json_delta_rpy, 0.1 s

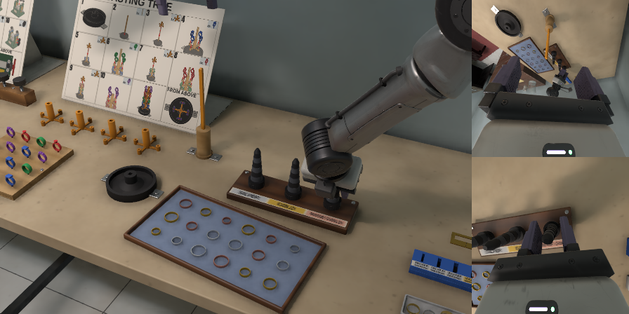R 116 -350 71, 56 -7 -83, -10 -99 1, 33. L 279 13 319, -20 -18 -96, 67 -74 0, 94. Base. Camera -669 -430 670, 77 27 -57, 34 -94 0

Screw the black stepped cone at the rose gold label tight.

{"right": {"position": {"x": -0.2, "y": 0.4, "z": -1.4}, "rotation": {"roll": 0.6, "pitch": 5.9, "yaw": 1.5}}}
